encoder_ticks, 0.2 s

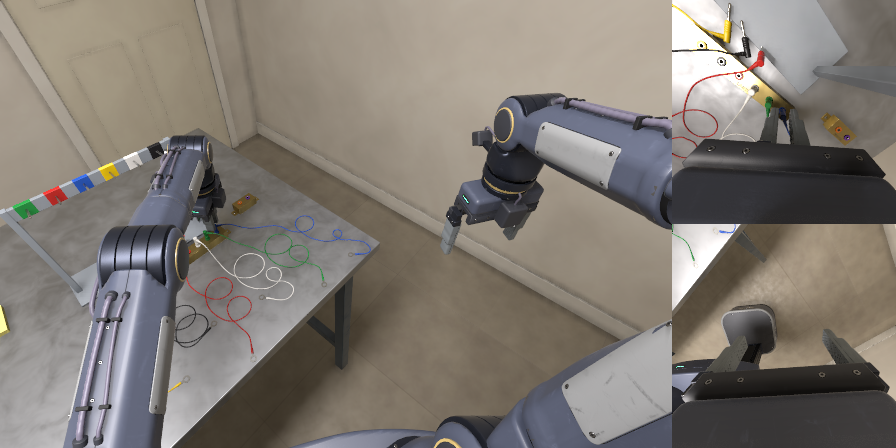R joints 9 2 -5 104 -20 71 -8, 366 -358 1069, 0 0 -100, 0 -100 0, 110. L joints -13 81 -25 23 0 76 80, 711 118 880, 8 6 -99, 94 -33 6, 15. Torso joints 528. Camera 50 -22 1540, 65 -17 -74, -26 -97 0
2152,2070,1995,3226,1816,2853,1961,110,1895,2968,1767,2309,2053,2912,2954,15,528

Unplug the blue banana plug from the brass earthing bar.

2152,2070,1995,3225,1816,2853,1961,110,1900,2980,1768,2305,2053,2903,2954,0,528
